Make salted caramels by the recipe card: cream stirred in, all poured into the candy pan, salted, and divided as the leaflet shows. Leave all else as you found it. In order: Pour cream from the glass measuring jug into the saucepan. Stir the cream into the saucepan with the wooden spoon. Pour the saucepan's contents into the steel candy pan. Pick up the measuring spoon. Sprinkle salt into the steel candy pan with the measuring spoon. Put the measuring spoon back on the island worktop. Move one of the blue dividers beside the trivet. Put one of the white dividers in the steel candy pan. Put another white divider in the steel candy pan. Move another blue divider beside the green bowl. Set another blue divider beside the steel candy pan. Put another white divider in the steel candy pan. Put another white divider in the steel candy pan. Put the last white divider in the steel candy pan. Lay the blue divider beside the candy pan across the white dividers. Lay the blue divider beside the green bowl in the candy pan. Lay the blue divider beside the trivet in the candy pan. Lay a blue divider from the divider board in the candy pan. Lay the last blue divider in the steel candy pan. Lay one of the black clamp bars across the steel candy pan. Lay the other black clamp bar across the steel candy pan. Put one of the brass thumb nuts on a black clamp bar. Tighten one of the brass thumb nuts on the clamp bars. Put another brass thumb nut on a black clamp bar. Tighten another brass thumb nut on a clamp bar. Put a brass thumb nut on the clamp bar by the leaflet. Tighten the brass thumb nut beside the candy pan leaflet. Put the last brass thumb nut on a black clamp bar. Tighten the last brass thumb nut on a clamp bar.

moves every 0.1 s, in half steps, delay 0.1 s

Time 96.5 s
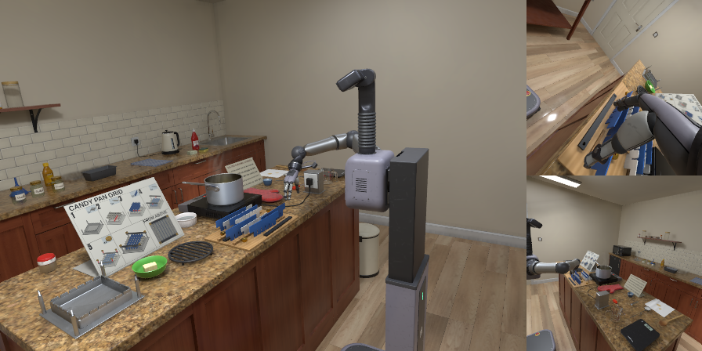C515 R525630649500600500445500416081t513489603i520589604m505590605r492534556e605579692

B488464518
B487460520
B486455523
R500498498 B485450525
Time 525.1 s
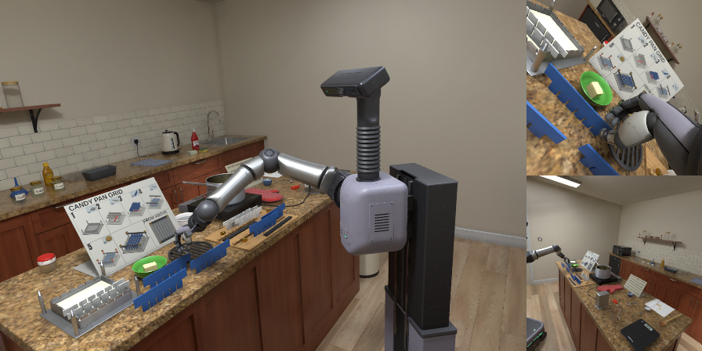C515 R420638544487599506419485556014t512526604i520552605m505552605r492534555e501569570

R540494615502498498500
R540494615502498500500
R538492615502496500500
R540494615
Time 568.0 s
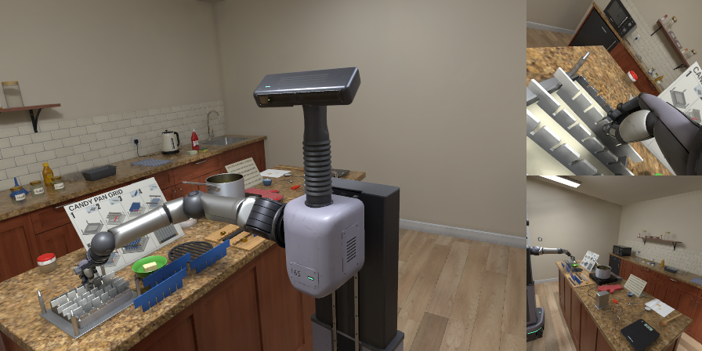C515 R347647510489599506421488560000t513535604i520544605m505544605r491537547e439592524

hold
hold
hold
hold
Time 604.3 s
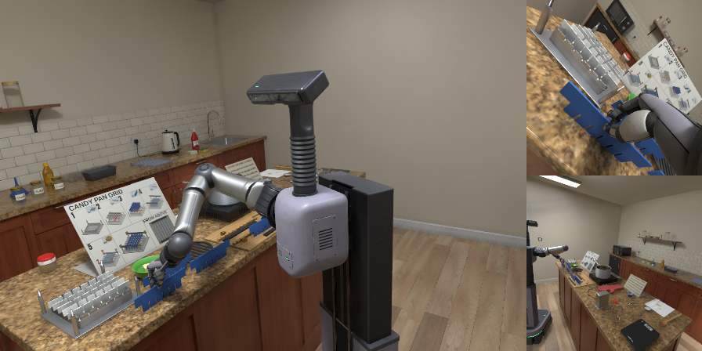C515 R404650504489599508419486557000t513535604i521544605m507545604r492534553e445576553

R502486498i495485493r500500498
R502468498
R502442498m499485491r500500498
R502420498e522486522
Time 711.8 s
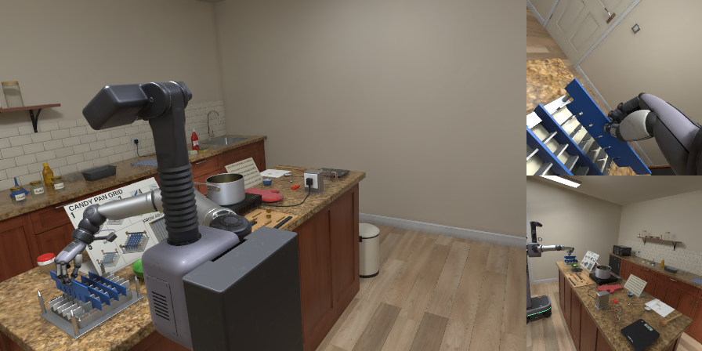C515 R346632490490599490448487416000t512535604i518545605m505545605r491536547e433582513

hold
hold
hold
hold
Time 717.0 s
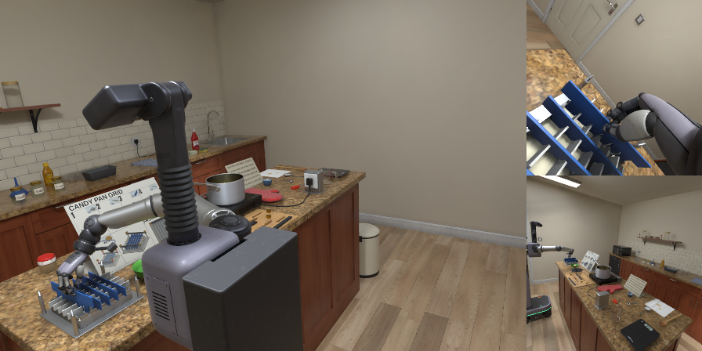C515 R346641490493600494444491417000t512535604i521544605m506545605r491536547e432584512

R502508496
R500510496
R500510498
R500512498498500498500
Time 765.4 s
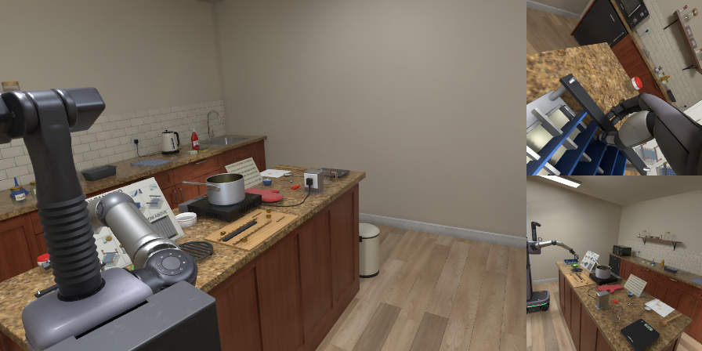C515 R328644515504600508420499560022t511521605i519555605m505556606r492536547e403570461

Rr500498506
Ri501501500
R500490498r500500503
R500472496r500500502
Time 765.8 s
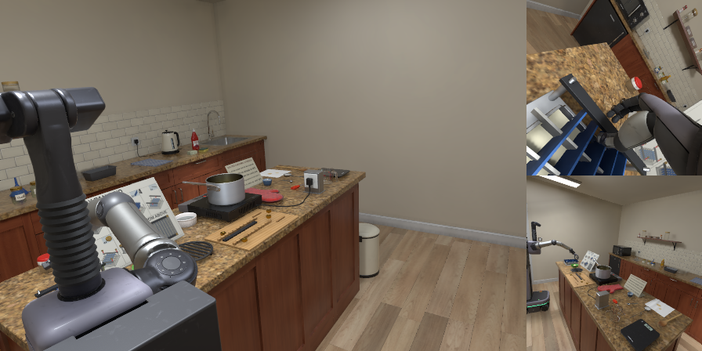C515 R328644515504600508420498560028t512518605i520559605m505559605r492534553e403570461

R500448496
R500420496
R500412498
R502436498
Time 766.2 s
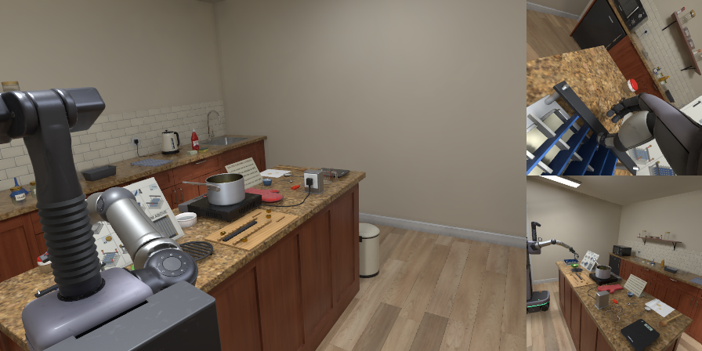C515 R328637514504600508420498560028t512518605i520559605m505559606r492534555e404566460

hold
R500492498
hold
hold
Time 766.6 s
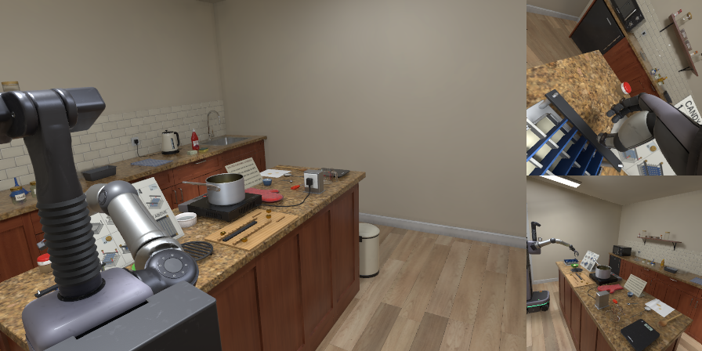C515 R328629514504600508420498560028t512518605i520559605m505559606r492534555e406563460

hold
B500498501
B499490505
B497479510
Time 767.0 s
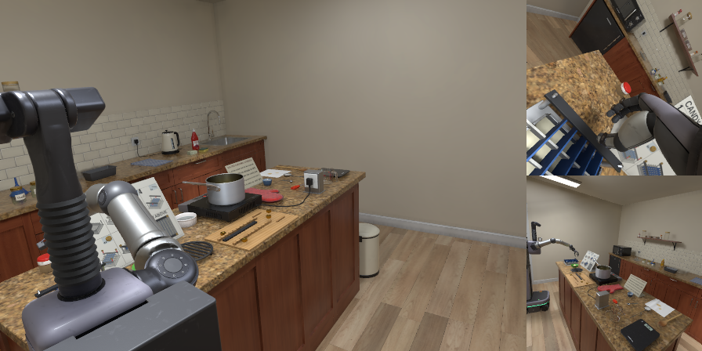C515 R328629515504600508420498560028t512518605i520559605m505559606r492534555e406563460

B496467515
B495457520
B495448525
B494442528
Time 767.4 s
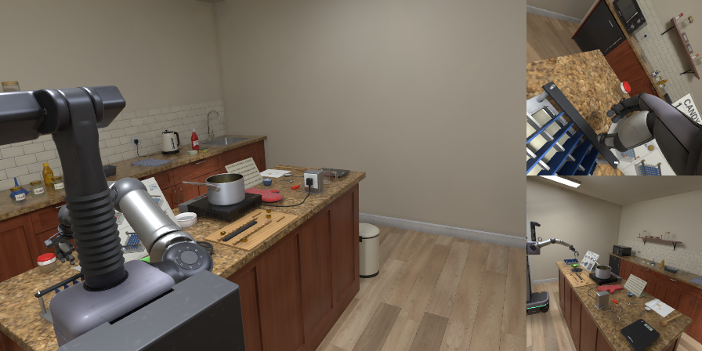C515 R332629518504600509417498556028t512518605i520559605m505559606r492534555e412563467

B493438530
B493436531
B494435531
B494437529
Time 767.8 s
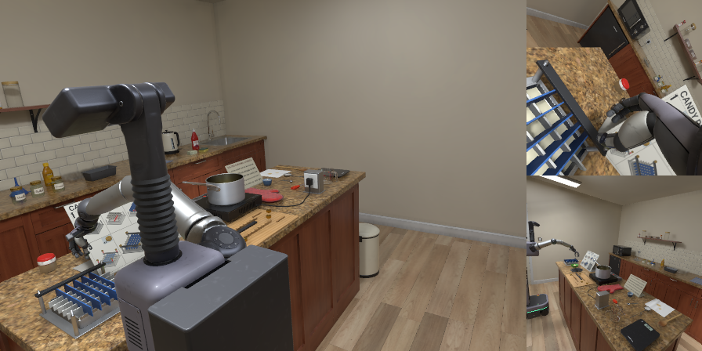C515 R339629526503600509413498549028t512518605i520559605m505559606r492534555e424563482

B494442527
B495449525
R499498494500500500500 B496458521
R497498494 B496467516
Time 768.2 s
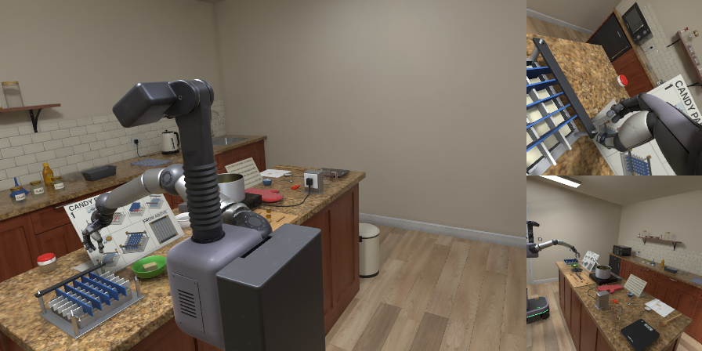C515 R346629535502600509409498541028t512518605i520559605m505559605r492534555e434563498

B497478510
B499490505
B498494503
B495488506
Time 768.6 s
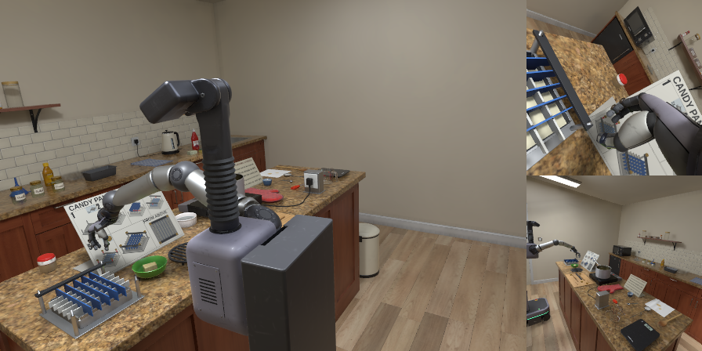C515 R349629539502600508408498538028t512518605i520559605m505559606r492534555e437563504

B490476512
B487465518
B483455523
B481448527
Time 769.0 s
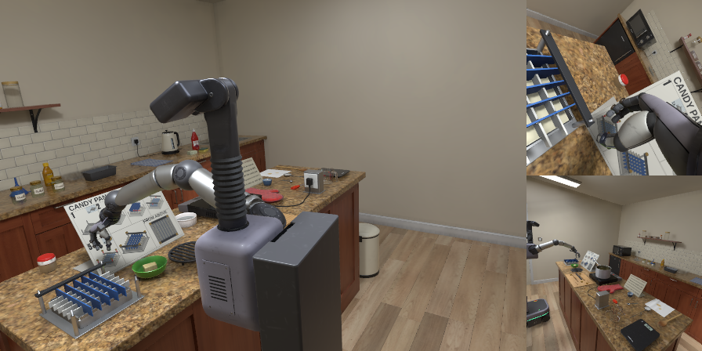C515 R352629539502600509406499535028t512518605i520559605m505559606r492534555e442563509

B479443529
B478440531
B478439532
B478439531
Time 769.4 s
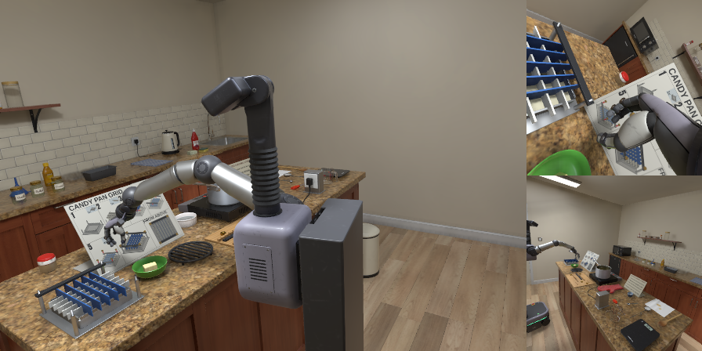C515 R362629545501600509404498527028t512518605i520559605m505559606r492534555e455563522

B479442529
B481448527
B483456524
B486464519
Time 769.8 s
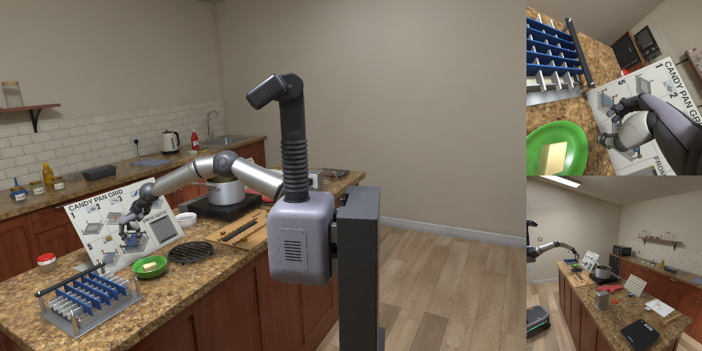C515 R372629551500600509402498518028t512518605i520559605m505559606r492534555e466563537

B490474513
B495485508
hold
hold
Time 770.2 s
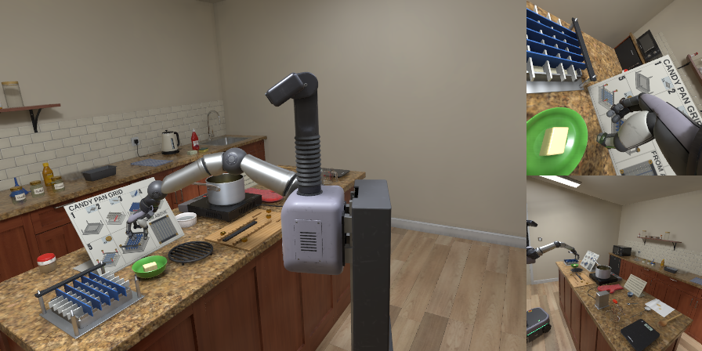C515 R377629554499600509401498514028t512518605i520559605m505559606r492534555e471563543

hold
hold
hold
hold
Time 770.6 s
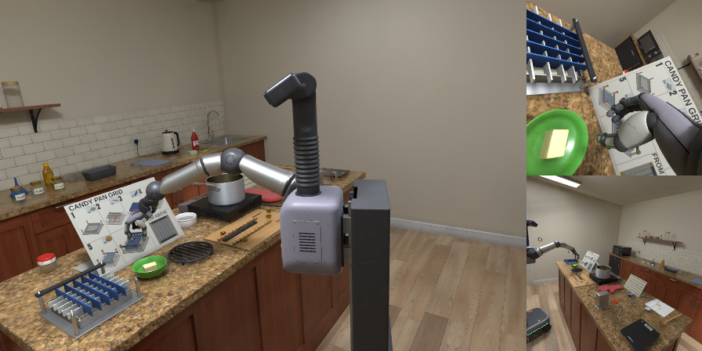C515 R376629553500600509401498514028t512518605i520559605m505559606r492534555e471563544

hold
hold
hold
R536500524502506504500
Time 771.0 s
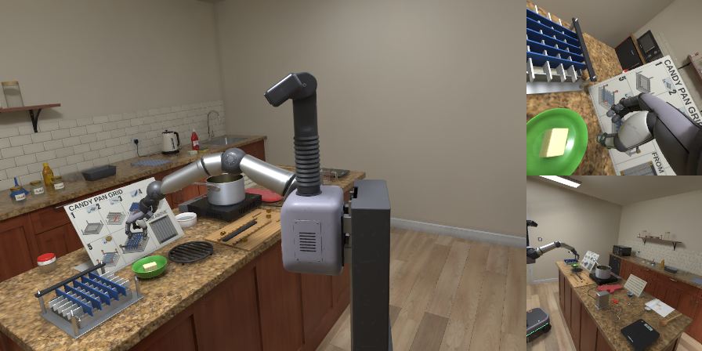C515 R376629554500600509401498514028t512518605i520559605m505559606r492534555e471563544

R571504550501514508500
R599504571501520510500
R605506573499520510500
R603506573499520508500
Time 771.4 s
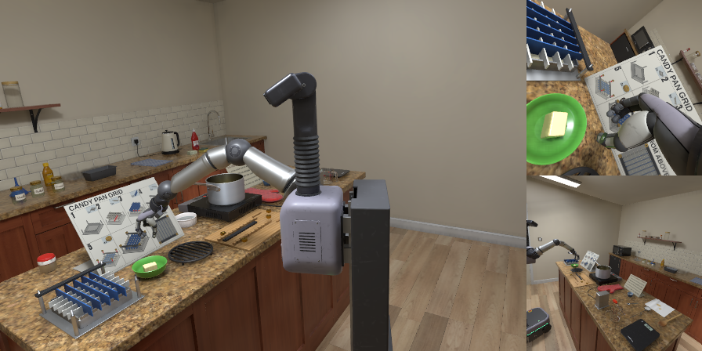C515 R385630561496599510402494520028t512518605i520559605m505559606r492534555e477554545

R601508573501520508500
R601508573501520508500
R601506571501520510500
R601506571501522510500
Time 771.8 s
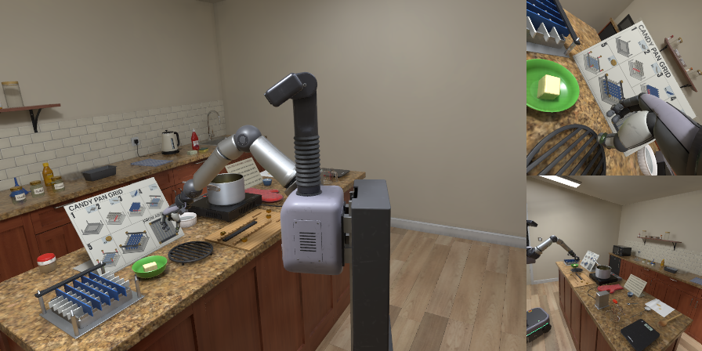C515 R403631575491599510406489532028t512518605i520559605m505559606r492534555e484544544

R601506573501522510500
R601508573501522508500
R601508573501520508500
R599510573501520508500
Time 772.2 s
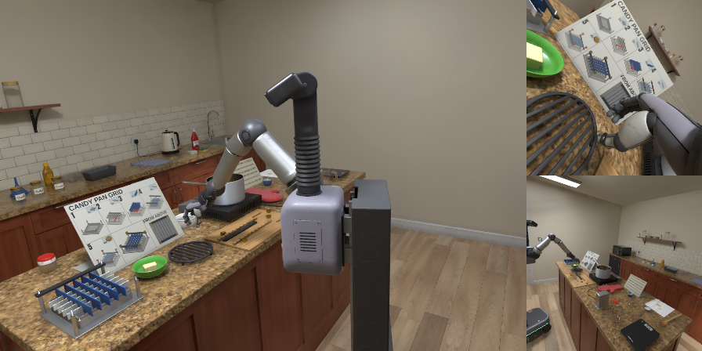C515 R421633589486598512412482544028t512518605i520559605m505559606r492534555e489540543

R597516569501520508500e515502526
R584538559501518508500e495518528
R566556545501514506500e479534530
R541552529502508504500e477534526
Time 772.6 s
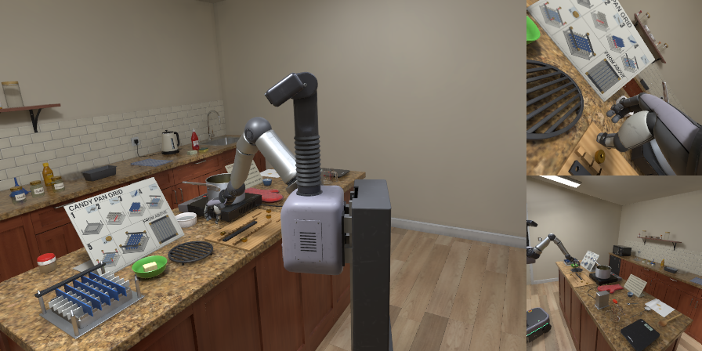C515 R439636602482597514419478554028t512518605i520559605m505559606r492534555e492540547

R521532514
R508512503
hold
R502498498
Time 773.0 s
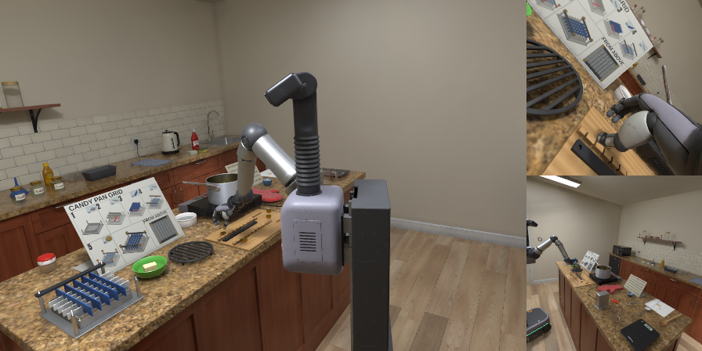C515 R444643606481597515422476557028t512518605i520559605m505559605r492534555e489544551

hold
hold
hold
hold
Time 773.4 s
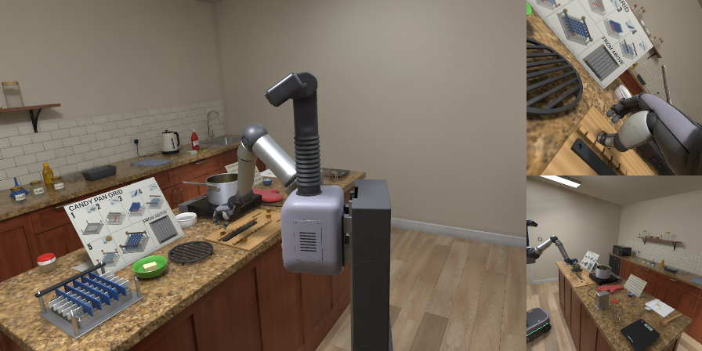C515 R444643606481597515422476557028t512518605i520559605m505559605r492534555e489545551

R498498496
hold
hold
hold
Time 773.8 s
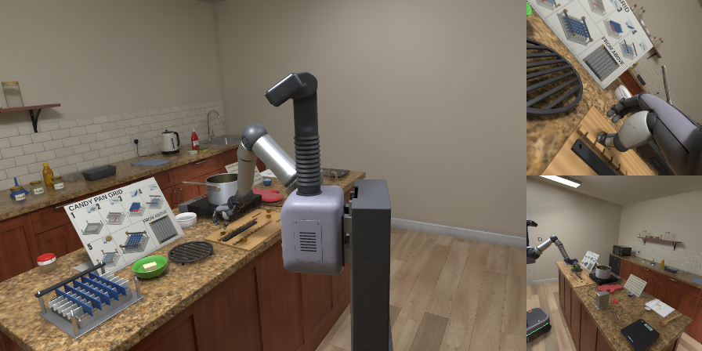C515 R444643606481597515422476557028t512518605i520559605m505559606r492534555e488545551

hold
hold
hold
hold
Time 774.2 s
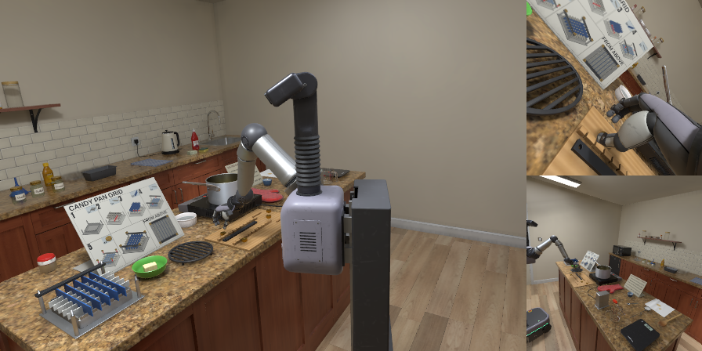C515 R444643606481597515422476557028t512518605i520559605m505559605r492534555e488545551

hold
hold
hold
hold
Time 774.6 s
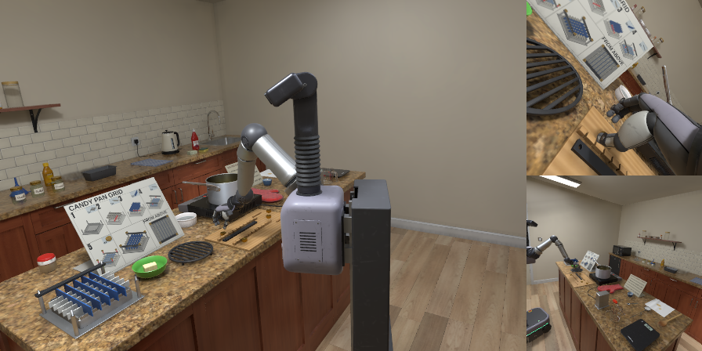C515 R444643606481597515422476557028t512518605i520559605m505559606r492534555e488545551

hold
R498470502
R495454506500498500500
R495492506
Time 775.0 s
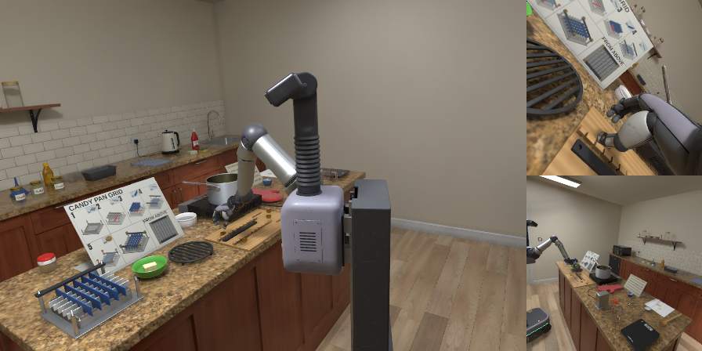C515 R444642606481597515422476557028t512518605i520559605m505559605r492534555e489544551

R498550502
R498580500
R498572498
R500550498500500502500
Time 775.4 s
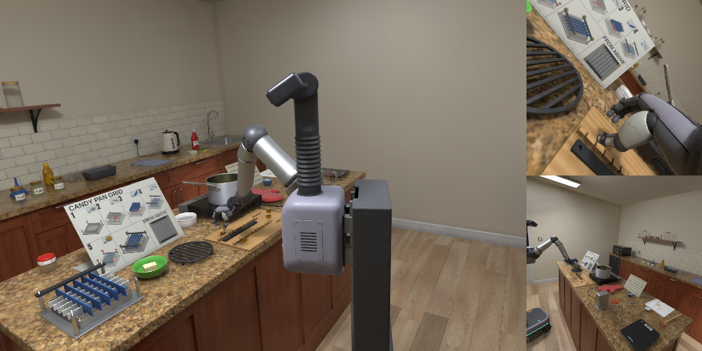C515 R443647607481597515421476556028t512518605i520559605m505559606r492534555e487547553

R502534496
R502518496
R500508498
hold
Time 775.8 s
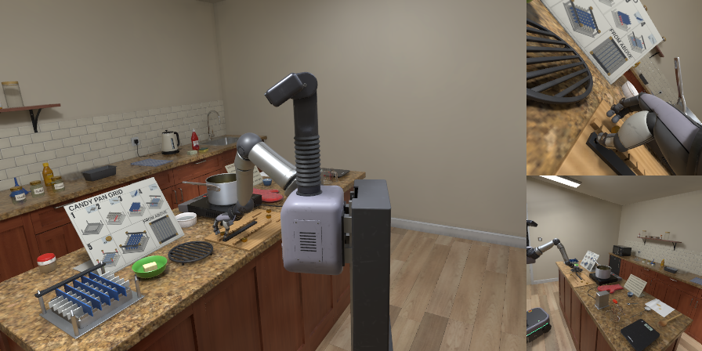C515 R443654607480597514421476557028t512518605i520559605m505559606r492534555e483553555

hold
hold
hold
hold
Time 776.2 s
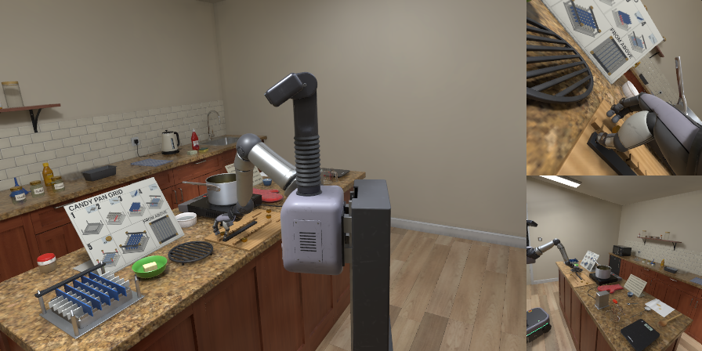C515 R443655607480597514421476557028t512518605i520559605m505559605r492534555e483553555

R500500498
R500502498
R500504498
R500506496t500501499
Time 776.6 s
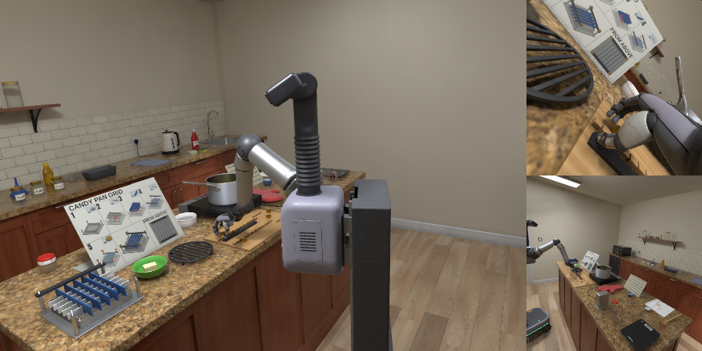C515 R443655607480597515421476556028t512518605i520559605m505559605r492534555e483554555

R500498498
hold
Rt501500500
hold
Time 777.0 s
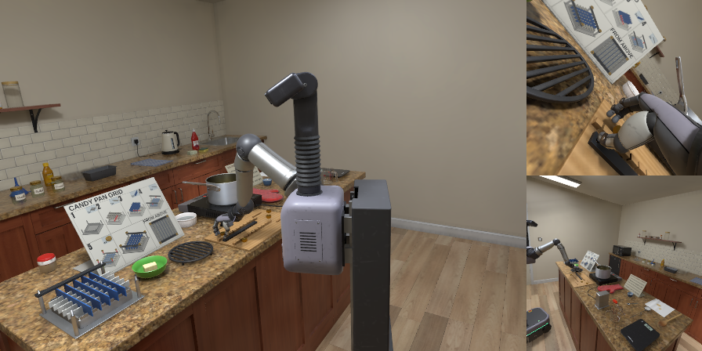C515 R443655607480597514421476557027t512519604i520559605m505559606r492534555e483554555

hold
hold
hold
hold
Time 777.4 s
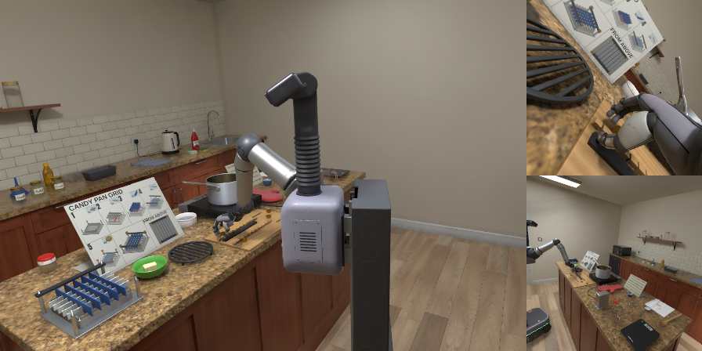C515 R443655607480597514421476557027t513519604i520559605m505559605r492534555e483554555

R505500494
R509502493
R513502491
R513502491t500498501
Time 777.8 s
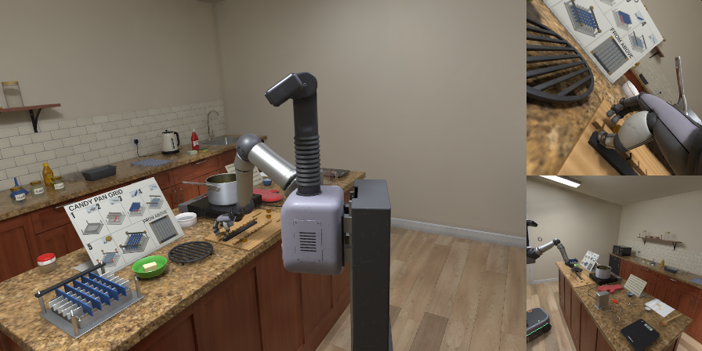C515 R443655606480597514421475556026t513520604i520559605m505559605r492534555e483553555

R513504491
R513504491
R513504491t499496501
R515504490t499494501
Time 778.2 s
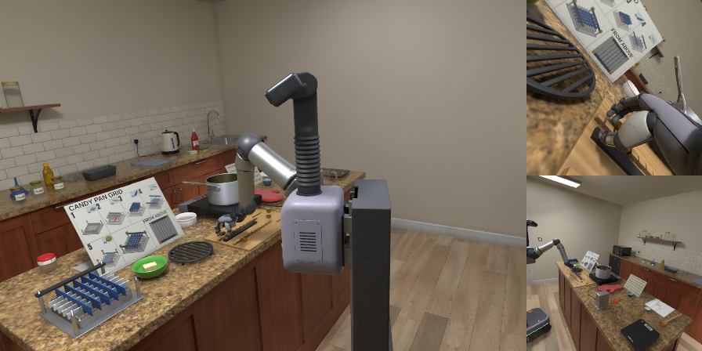C515 R445655605480597515421475556024t513523604i520559605m505559605r492534555e483553555

R515504490t499492501
R515504492t499491501
R515506492t499490501
R515506492t499489501
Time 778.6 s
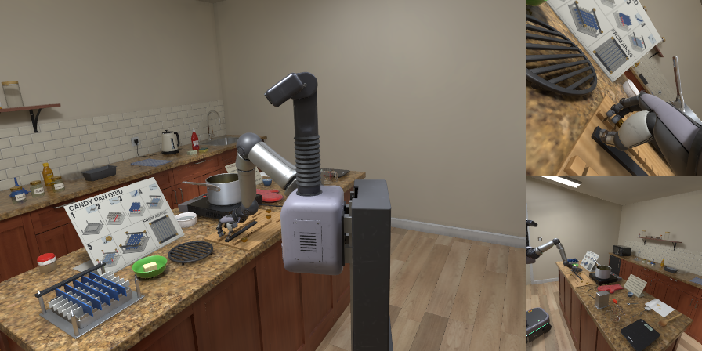C515 R447655604480597515421475556023t513524604i520559605m505559605r492534555e484553555

R515506490500498498500t499488501
R515506490t499487501
R517508490t499487501
R517508490
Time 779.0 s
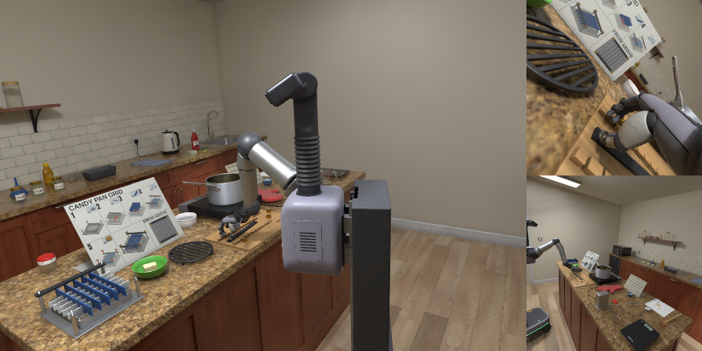C515 R450655603480597515421475556025t513522604i520559605m505559605r492534555e484552555

Rt499487502
hold
Rt499486502
Rt500486501
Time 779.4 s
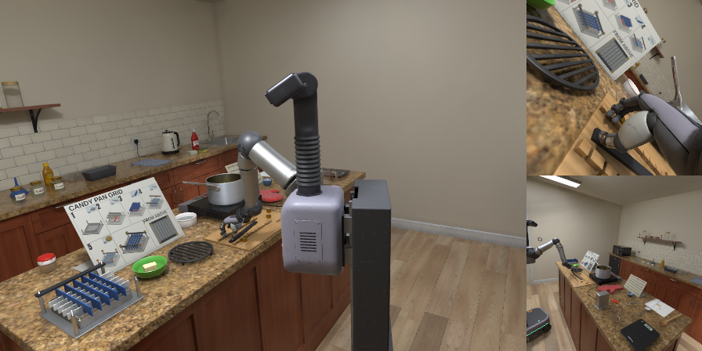C515 R451655602480597515421475556026t512521604i520559605m505559606r492534555e484552554

hold
Rt500485501
R502498500
R509490509496498498500t500485501
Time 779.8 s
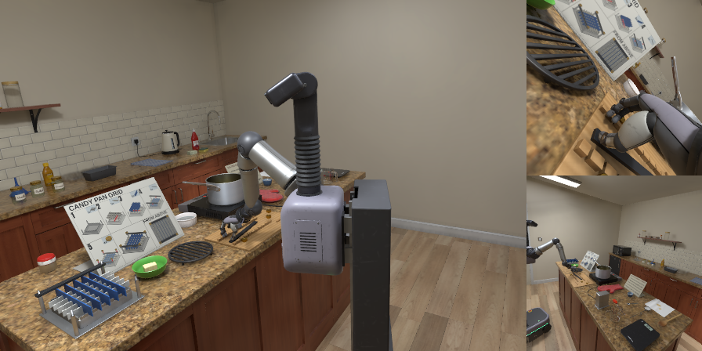C515 R451655602480597515421475556026t512521604i520559605m505559605r492534555e484552554

R522482522495494493500t500486501
R539478548489488487500t500492500
R553474572486482478500t500504500
R561476585486480476500t500511500e607492572
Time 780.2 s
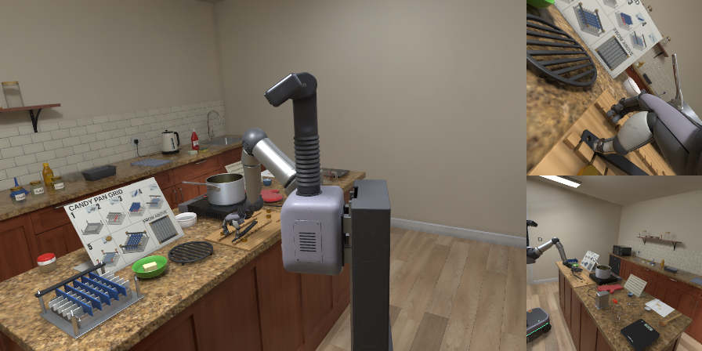C515 R454653606484598511418481553040t512507605i520559605m505559606r492534555e490549558

R561478587488480477500t500511499e558508544
R549484566490484479500e508516519
R530490537494490485500t500504499
R513494513497496492500
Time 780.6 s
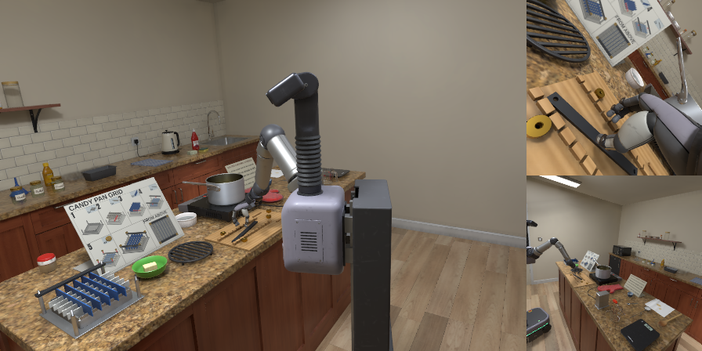C515 R465649621497600501410496544029t512517605i520559605m505559606r492534555e503549567

hold
R502498500
hold
hold
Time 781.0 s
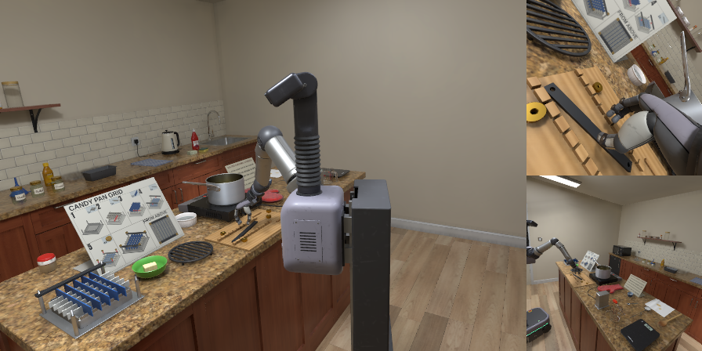C515 R467649623500600500410500543028t512519604i520559605m505559606r492534555e502550567

hold
R502516496500496500500t500499500m501499500
R504534498500494500500t501504500i499498500m500497499
R504540498t500502500i500499500m500499500
R500536498t500505499i500497499m500497499
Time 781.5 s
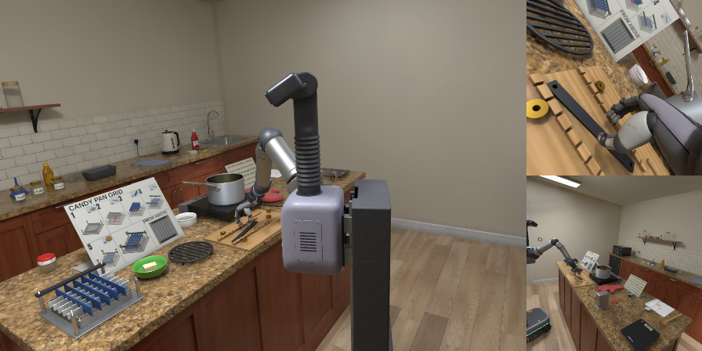C515 R467652623500600500409501541027t512519604i520559605m505558605r492534555e502551569

R500528498t500499500i501500500m500501500
R500524496i500501500
R500514498t500498501
hold
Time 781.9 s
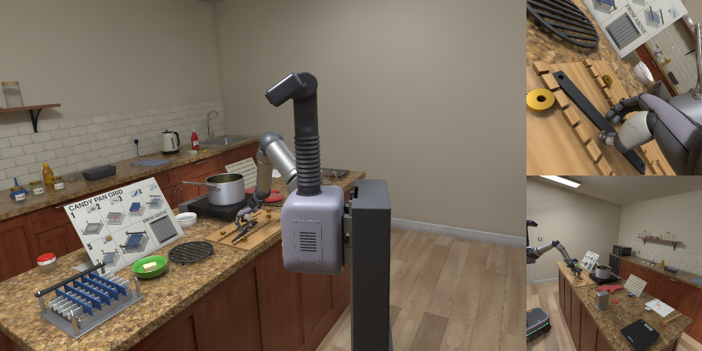C515 R467658623500600500408500540024t513521604i520558605m505558605r492534555e502555572

hold
hold
R500504498t500504500i500497500m500496500
Rt500505500i500496500
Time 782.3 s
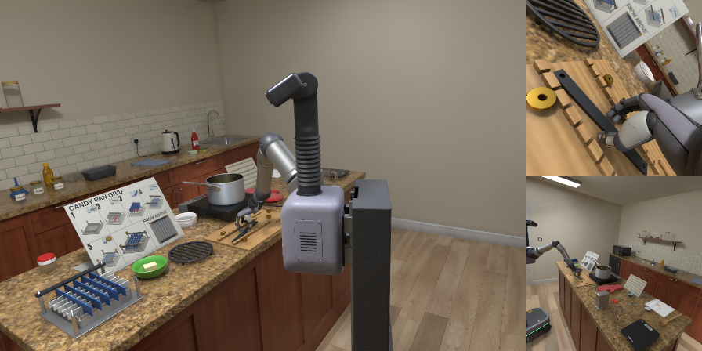C515 R467658623500600500408500540025t513521604i520558605m505558605r492534555e502556572

Rm500495500
Rt500505500i500496500m500496500
Rt500506499i500496500m500495500
Rt500507499i500496500m500495500
